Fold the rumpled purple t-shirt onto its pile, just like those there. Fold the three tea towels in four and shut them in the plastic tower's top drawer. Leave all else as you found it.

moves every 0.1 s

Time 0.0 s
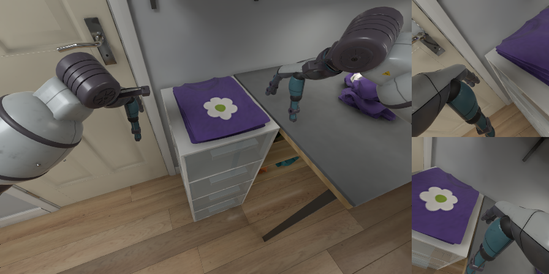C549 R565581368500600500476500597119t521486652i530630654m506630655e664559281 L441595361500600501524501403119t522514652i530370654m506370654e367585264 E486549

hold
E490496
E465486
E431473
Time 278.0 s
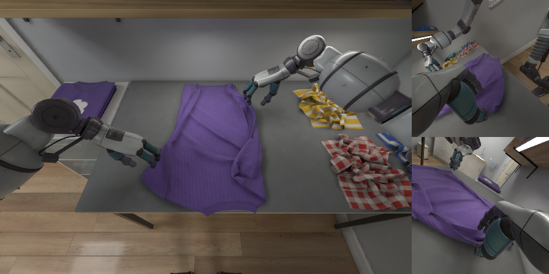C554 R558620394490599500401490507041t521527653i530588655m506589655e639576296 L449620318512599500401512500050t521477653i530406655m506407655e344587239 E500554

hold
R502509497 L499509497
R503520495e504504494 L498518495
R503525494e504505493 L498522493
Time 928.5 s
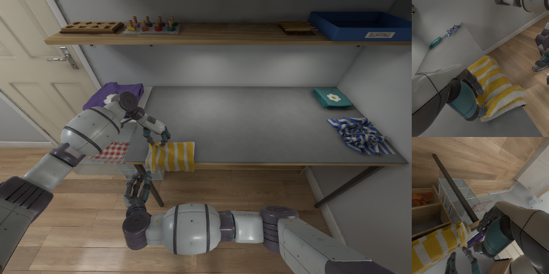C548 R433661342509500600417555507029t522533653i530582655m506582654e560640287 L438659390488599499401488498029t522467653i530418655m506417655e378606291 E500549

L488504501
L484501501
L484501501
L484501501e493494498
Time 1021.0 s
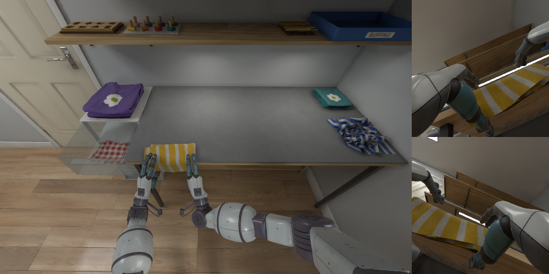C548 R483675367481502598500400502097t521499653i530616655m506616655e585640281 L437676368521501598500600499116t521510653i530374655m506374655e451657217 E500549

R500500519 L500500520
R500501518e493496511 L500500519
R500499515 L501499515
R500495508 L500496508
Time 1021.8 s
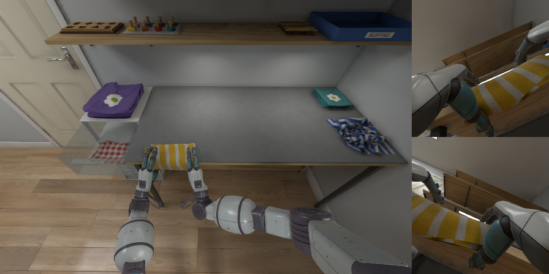C548 R483672374481502598500400502097t521499653i530616655m506616655e584637285 L437673375521502598499600498116t521510653i530374655m506374655e451657224 E500549

R499495499 L500495499
R500497497 L500497496
R500498495 L500498494
R500499493 L500499494e498500492
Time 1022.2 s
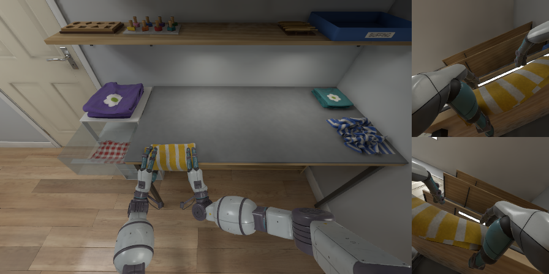C548 R483670372481502598499400502097t521499653i530616655m506616655e585637285 L437672373521502598500600498116t521510653i530374655m506374655e451657222 E500549

R500499494 L500499494e497500493
R500500495 L500499494
R500499495 L500498494
R500500494 L500499494
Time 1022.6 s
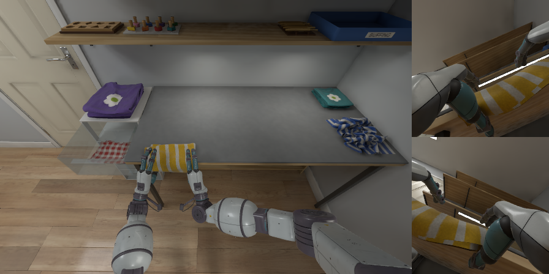C549 R483670370481502598500400502097t521499653i530616655m506616655e586637284 L437671371521502598500600498116t521510653i530374655m506374655e451657219 E500549

R500499494 L500499494
R500499494 L500499494
R500498494 L500499494
R500498495 L500498494
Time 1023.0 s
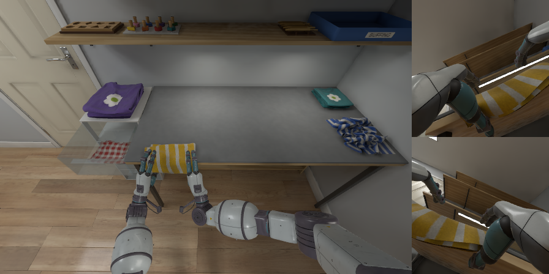C548 R483670367481502598499400502097t521499653i530616655m506616655e587638282 L437671368521502598500600498116t521510653i530374655m506374655e451657216 E500549

R500497495 L500496495
R500497495 L500496495e494499491
R500497494 L500496494e491499490
R500497495 L499497494
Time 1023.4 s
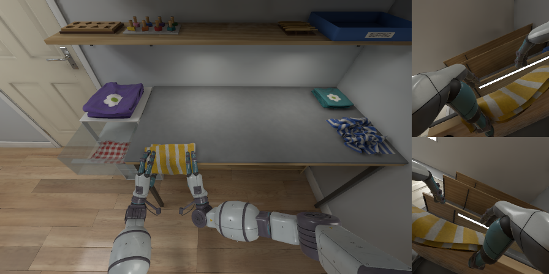C548 R483668365481502598500400502097t521499653i530616655m506616655e589638282 L438669366521502598500600498116t521510653i530374655m506374655e450656213 E500549

R500498496 L499498495
R500499498
hold
hold
hold
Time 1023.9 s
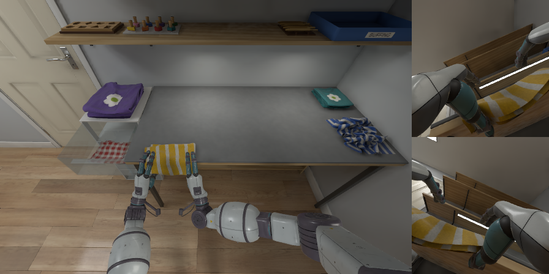C548 R483668364481502598500400502097t521499653i530616655m506616655e589638281 L437669365521502598500600498116t521510653i530374655m506374655e450656212 E500549

hold
R500500499t500501500m500499500 L500500498t500499501
Rt500505500i500496500m500496500 L500501496499500500500t500495500i500503500m500504500
R500500498t500508500i500493500m500492500 L500502494t500492501i500506500m500507500
R500500498t500510500i500490500m500490500 L500502494t500489501i500509500m500510500
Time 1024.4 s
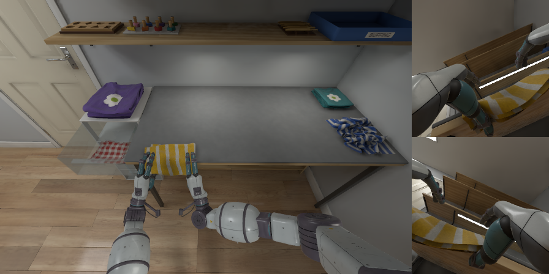C548 R483668364481502598500400502088t521504653i530612655m506612655e589638281 L437669363521503598500600497108t521506653i530378655m506378655e450656210 E500549

R500501498t500511500i500489500m500489500 L500502494t500492500i500509499m500510499
R500501498499500500500t500511500i500489500m500489500 L500502495i500510500m500511500
Rt500511500i500489500m500489500 L500502495t500498498i500510500m500511500
R500500498t500510500i500490500m500489500 L500502495t500495499i500510500m500511500
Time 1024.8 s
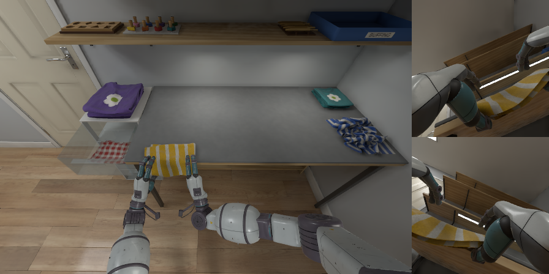C548 R483668363481503598500400503061t521517653i530598655m506598655e589638281 L437670361521503598500600497086t521498653i530391655m506392655e450656208 E500549

Rt500509500i500489500m500489500 L500501496499500500500t500491500i500510500m500511500
R500501498t500509500i500489500m500489500 L500500497t500490500i500510500m500511500
Rt500497500i500489500m500490500 L500499497t500489500i500511500m500511500
R500500498i500494500m500495500 L500499497t500489500i500511500m500510500
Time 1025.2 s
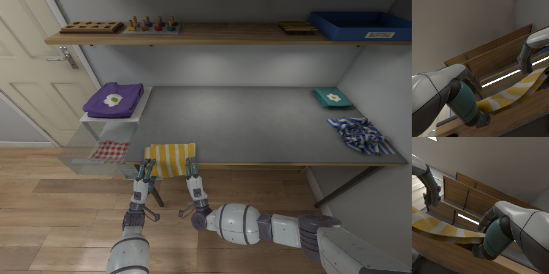C548 R483669362481503598500400503039t521525653i530584655m506584655e590638280 L437670359521504598500600496061t521486653i530404655m506406654e451656207 E500549

R500499498499500499500t500500499 L500499497t500489500i500511500m500510500
Rt501513499i500495499m500498499 L500499497t500490500i500511500m500511500e496499495
R501499499t500503500i500498500m500498500 L500499497t500490500i500506500m500505500e493499494
R500499498t500502500m500498500 L500499498499500500500t500490500i500506500m500505500e492499494
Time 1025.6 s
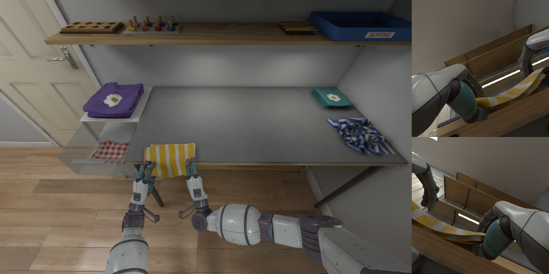C548 R483668362481504598499400504031t522529653i530579654m506581654e591638280 L437670358521504598500600496035t521474653i530417655m506419655e449655205 E500549

Rt500502500 L500499498t500490500m500502500
R499499498t500505500m500499500 L500498497t501493498i500508498m500505499
R500500498499500500500t500505500 L500499497t500501500i500501500m500501500
R500499498t500505500 L500499498t500499500
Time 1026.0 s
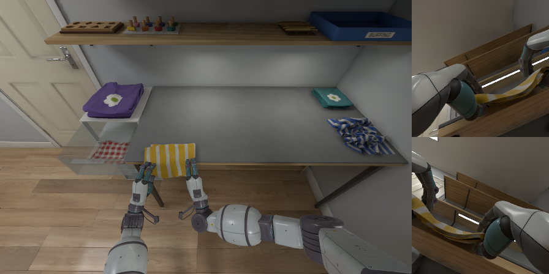C548 R483668361481505598499400504028t522531653i530580655m506579654e591638279 L437669357521504598500600495022t522465652i530424654m506422654e448655203 E500549

Rt500505500 L500499498t500496500i500502500m500501500
R500499499 L500498499t501483496i500511497m500506498
Rt500508498i500493498m500496499 L500498500499500500500t500499500i500499500m500499500
R500499498t501517495i500486496m500493497 L500498500
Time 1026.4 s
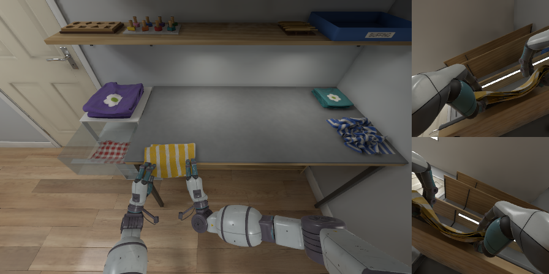C548 R483668360481505598499400505021t522537653i530578654m506578654e592638279 L437669357521505598500600495010t522456651i530428653m506425653e448655202 E500549

R500499498499500500500t501517495i500486496m500493498 Lt499508502i500492501
Rt501508498i500494498 L500498499t500503501i500497500
R500499499t500500501i500499501m500499501
Rt499497501i500501501 L500498500
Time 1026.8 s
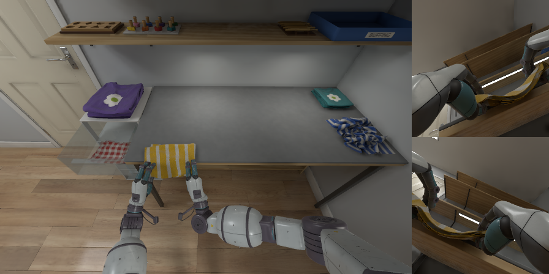C548 R483667360481506598499400506003t523547650i530569652m506573653e592638279 L437668356521505598500600495023t521464653i530421654m506421654e448655201 E500549

R500499499t499496502i500501501 L500498500499500501500
L500498500
Rt500497501i500501501m500500501 L500498500
R500500500499500500500t500498501 L500498500
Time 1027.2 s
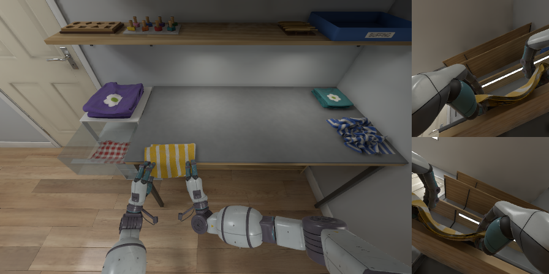C548 R483667360481506598499400506008t522543652i530570653m506573654e592638279 L437667357521506598499600494023t522464653i530421654m506421654e448655201 E500549

Rt500498501 L500498500
Rm500499500 L500498499
R500500499 L500498499
L500498500499500500500
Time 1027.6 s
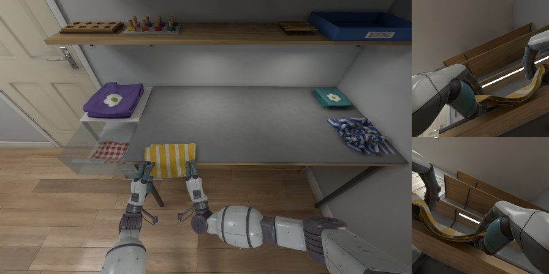C548 R483667359481507598499400507010t522541653i530570654m506572654e593638279 L437666356521506598499600494023t522464653i530421654m506421654e448654200 E500549

hold
hold
hold
hold
R500499499 L500501500t500498500m500501500
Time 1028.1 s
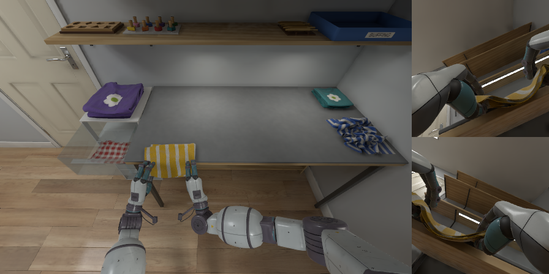C548 R483667359481507598499400506010t522541653i530570654m506572654e593638279 L437666356521507598499600493023t522464653i530421654m506421654e448654200 E500549

R500499497t501508498i500495499m500497499 Lt500495500i500503500m500504500
R500500496t502520493i499487495m500493497 Lt500495500m500505500
R500500496t504531487i499480491m501489495 Lt500495500i500504500m500505500
R500501498t504531486i499480491m501489496 Lt500496500i500504500m500505500
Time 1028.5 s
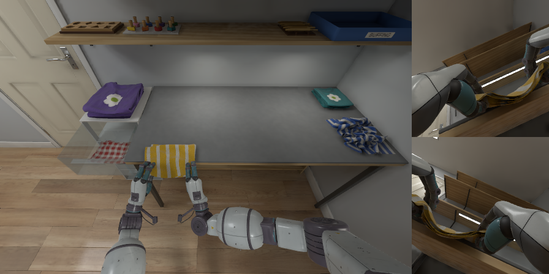C548 R483667358481507598499400507001t522546652i528567653m506568653e593638278 L437666356521507598499600493012t522458653i530424654m506427654e448654200 E500549

R500501499t504531486m501490496 Lt500496500i500504500m500505500
Rt504532486i502479491 Lt500496500i500504500m500505500
R500500499t505533485i504477490m500490495 Lt500495500i500504500m500505500
Lt499495500i500504500m500505500
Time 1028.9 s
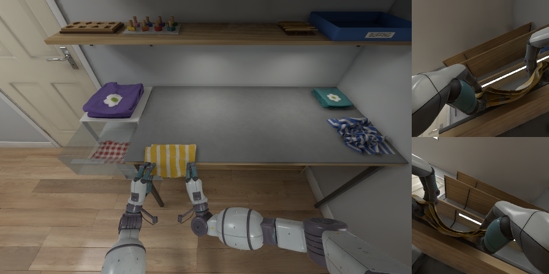C548 R483667357481507598499400507000t521546652i527567654m506567653e593638278 L437666356521507598499600493004t522455654i530429655m506431655e448654200 E500549

Ri503476490 Lt499494499i500505500m500506499
Rt504534485 Lt499498499i500505500m500507499
Rm502489496 Li500506500m500503499
Ri500476489 Li500507499
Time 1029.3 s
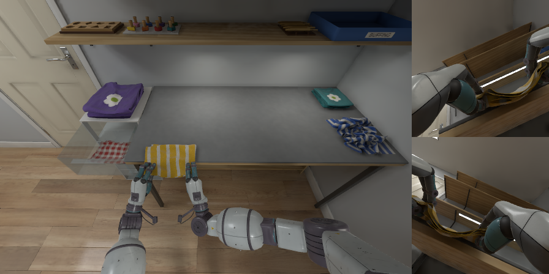C548 R483667357481507598499400506000t522546652i529567654m506566653e593638278 L437666356521507598499600493003t522457654i530433656m505434656e448654200 E500549

Rt504535484 Li500508499
Rt504536484i500475489m500488495 Lt501483495i499510496m501508497
Rm500488494 Lt503469488i499518491m501513494
Ri499475488 Lt505457481i499524487m502516492
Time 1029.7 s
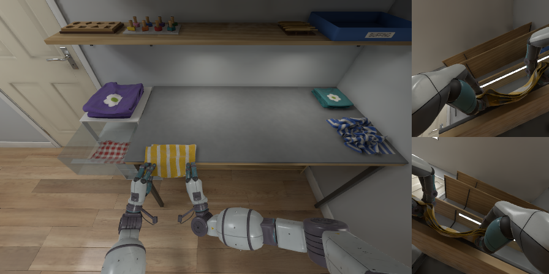C548 R483667357481507598499400506000t522545653i528566655m506565654e593638278 L437666356521507598499600493000t522456654i531435655m505435655e448654200 E500549

Rt504538483
hold
Rm500488494
hold
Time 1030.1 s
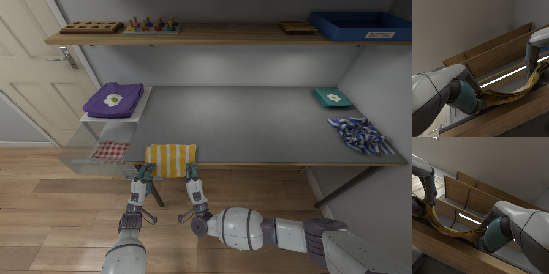C548 R483667357481507598499400506000t523545653i530566655m505565654e593638278 L437666356521507598499600493000t522455654i529434655m509435656e448654200 E500549

hold
Ri499474488
hold
hold
Rt504539482
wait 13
R500488501498500499500 L500488502499501500500
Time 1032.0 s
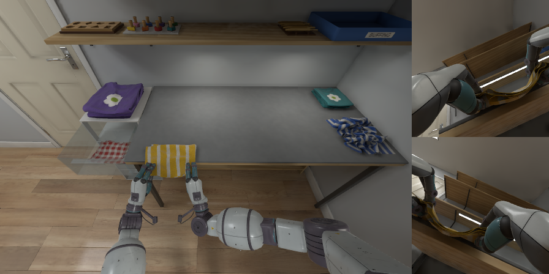C548 R483667357481507598499400506000t522545653i529566655m504564654e593638278 L437666356521507598499600493000t522455654i529434655m509435656e448654200 E500549

R500476503496500499500e514491506 L499476505497502501500e500499495
R500471504495500499500 L498471506496503501500
R499473502495500499500 L498473505495502501500
R498473502496500499500 L497472506495502501500
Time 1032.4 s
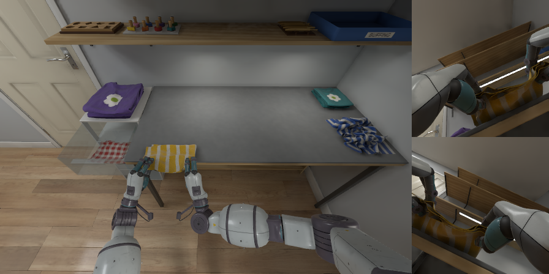C549 R483657359481514597497401513000t522545653i529566655m504564653e599635279 L437656359524513596497599487000t522455654i528434655m509435656e445654197 E500549

R496471503497500500500 L495470507496502501500e474497496
R494471504496501500500 L492471509496503501500
R490471504495503499500e497498505 L490472510496505501500
R487472504495505499500e491501506 L488472511496505502500
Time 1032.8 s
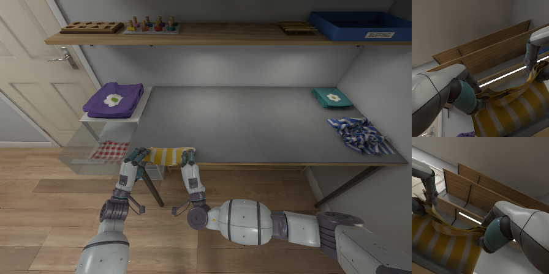C548 R480645360483520597497402520000t522545653i529566655m504564653e600634281 L434644362528520594495598481000t522455654i528434655m509435656e431652197 E500549

R486471504496505500500e487503505 L486472512495505502500e456493509
R486472504495505500500i500474487e485504505 L486471513495505502500e462493512
R485471504495505499500 L487471513496505501500e465493514
R485473504495505499500 L486473512496505501500e459489514
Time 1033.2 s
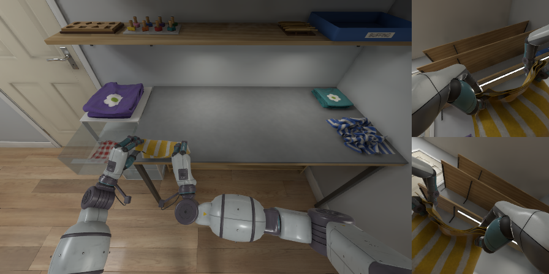C548 R474633362491527596498404527000t522545653i529565655m504564653e594635284 L429632368534527590491596475000t522455654i528434655m509435656e414649202 E500549

R483476503495505500500 L484476513495505502500e451484515
R479479502495506500500 L482478514495507503500e448480518
R476483502494508500500 L480483515494508503500e449478521
R475485503494508500500 L478487515494508503500e450475522
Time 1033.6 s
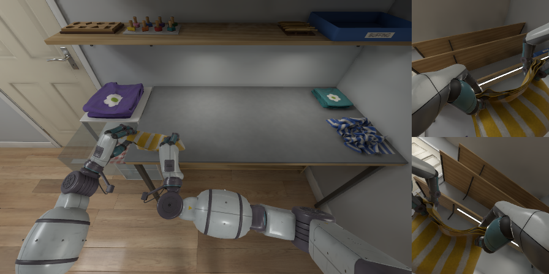C548 R466624363500535594500406535000t522545653i529565655m504564653e581638286 L421623373542535584484594468000t522455654i528434655m509435656e392641209 E500549

R474488503493508501500 L478488516495508503500e450472523
R474488503493509501500 L478489516495509504500e452469525
R473489502493509500500 L478489516494509504500
R474489502494508500500 L478489515494508503500
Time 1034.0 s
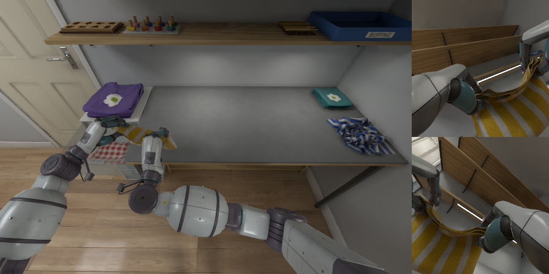C548 R456620364512545589506410544000t522545653i529565655m504564653e561641286 L412618379550544575475590464000t522455654i528434655m509435656e372628219 E500549

R476491502493507501500 L479491513494507504500
R481492504492505501500 L482493511493505505500
R484494505492502502500e475495504 L485494509492502506500
R487497505491500502500e484491512 L488497506492500506500
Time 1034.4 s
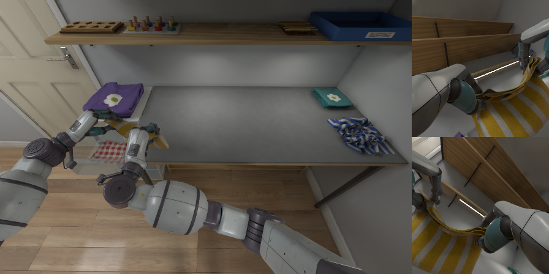C548 R447617366517554582511416553000t522545653i529565655m504564653e546640286 L405616384552554566467584457000t522455654i528434655m509435656e359615227 E500549

R489497505491499502500e489487519 L489497506493499506500
R489498506491499502500e490485521 L490499506493500506500
R488498506490500502500e489483522 L490499506492500506500
R488498506490500502500e489482522 L489498506492500506500
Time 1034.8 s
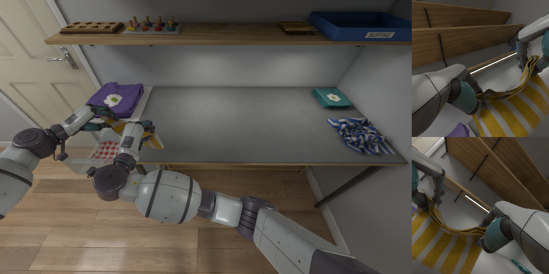C548 R442617368515565574513424564000t522545653i529565655m504564653e541634294 L400616386547565560460576448000t522455654i528434655m509435655e348601231 E500549

R489499506490500502500e490483520 L488499505492500506500
R490498506490500502500e490486516 L490499504493500506500
R491498506491499502500e490488513 L491498503493500506500
R494499506491497501500e499487516 L493499502493497505500
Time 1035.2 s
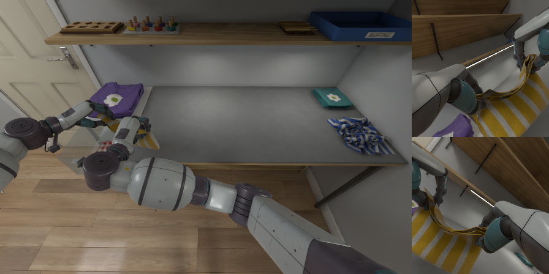C548 R438617370513575565515434573000t522545653i529565655m504563653e537628301 L395616388541575552454566440000t522455654i528434655m509435655e341586235 E500549

R496499507492495501500e507483520 L494498500493495504500
R498499508493493501500e512481522 L497499498494494504500
R500499509493493500500m502489495e514481522 L497499498494493503500
R500499508493493500500e514482521 L498501497494493503500
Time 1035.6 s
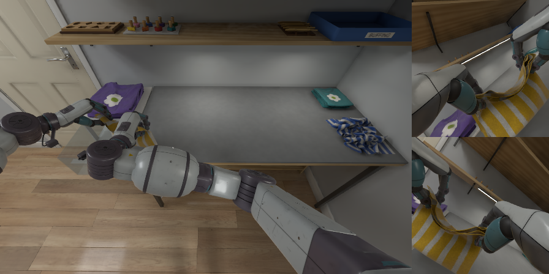C548 R436617373508581557508442581000t523544653i529565655m505563653e541620310 L393616388532582547457557430000t522455654i528434655m509435655e335570237 E500549

R499499508493493501500e512487514 L497500497494493504500
R499500508492493501500 L496500497494493504500
R499500508492493500500 L496499497494493503500e496475504
R499499509493493500500 L497500497493494503500
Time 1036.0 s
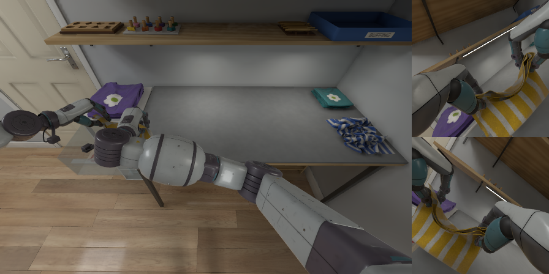C548 R435617376503587549500451587000t523544653i529565655m505563653e544617315 L391616386524587543462549422000t522455654i528434655m509435655e332556239 E500549

R499499509493493501500 L497500497493494503500
R499499509493493501500 L496499499494493503500
R499500508493493500500 L497500498494493503500
R499500508494493500500 L497500498494493504500
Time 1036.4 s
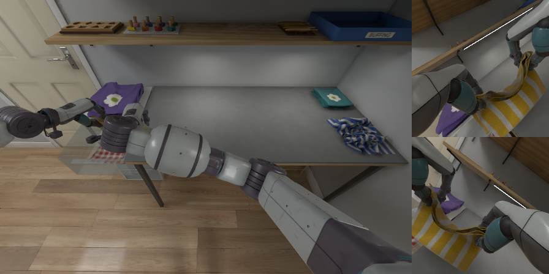C548 R435617379498592540491460591000t523544653i529565655m505562653e547615316 L390616385517592537468540414000t522455654i528434655m509435655e332553239 E500549

R499500509494493501500 L496500498494493504500
R499500509493494501500 L496501498494493503500
R499500508493494501500 L497500498494493503500
R499499505496496500500 L498499499
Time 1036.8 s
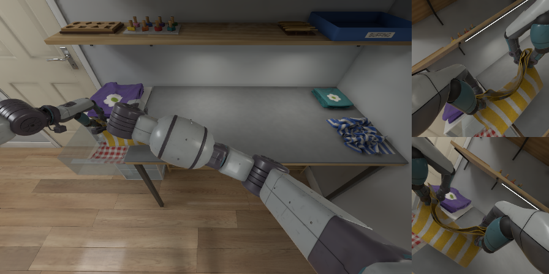C548 R434617383495595530483469593000t523544653i529565655m505562653e548613318 L388617384509595530476531408000t522455654i528434655m509435655e332554240 E500549

hold
hold
hold
hold
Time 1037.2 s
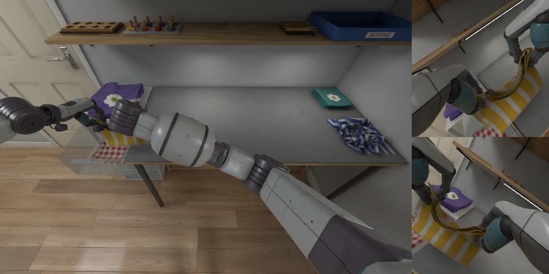C548 R434617383494595529481470594000t523544653i529565655m505562653e549613318 L388616384508595529476530408000t522455654i528434655m509435655e332554240 E500549

hold
hold
L501500500
hold
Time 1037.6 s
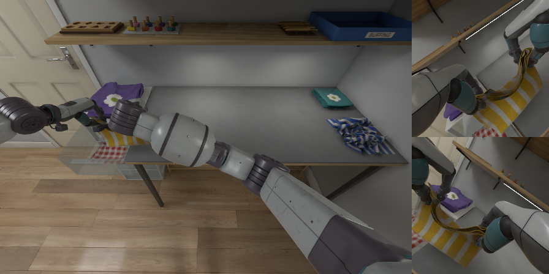C548 R434617383494595529481470594000t523544653i529565655m505562653e549613318 L388616384508595529476530408000t522455654i528434655m509435655e332554240 E500549

hold
hold
hold
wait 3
R501500500
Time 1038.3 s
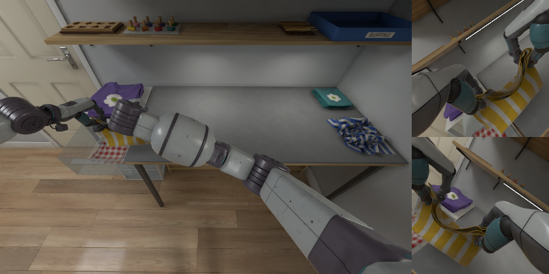C548 R434617383494595529481470594000t523544653i529565655m505562653e549613318 L388616384508595529476530408000t522455654i528434655m509435655e332554240 E500549

R502501500e503498502 L501500499 B500501500
R503501500 L503500499 B500503500
R504500500 L504500500 B500504500
R504500500 L505501500 B500505500
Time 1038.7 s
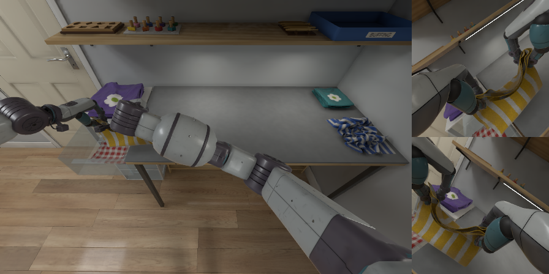C548 R435618383494595530482470594000t523544653i529565655m505562653e550613318 L389616383508595529476530408000t522455654i528434655m509435655e332555240 E500549

R506500500 L506500500 B500507500
R508499500 L508500500 B500509500
R509500500 L509500500 B500510500
R510500500 L511500500 B500510500
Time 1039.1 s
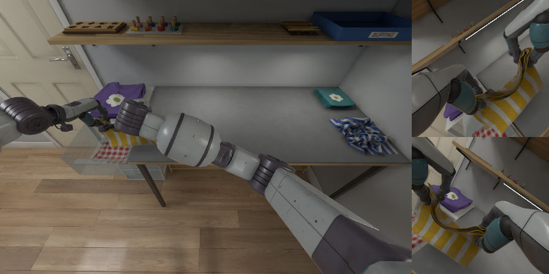C548 R438617383494595530481470594000t523544653i529565655m505562653e553613318 L392617383508595529476530408000t522455654i528434655m509435655e333556241 E500549

R512501500 L512500500 B500511500
R513500499 L513500500 B500513500
R513500499 L513500500 B500514500
R513500500e514499500 L514500500 B500514500
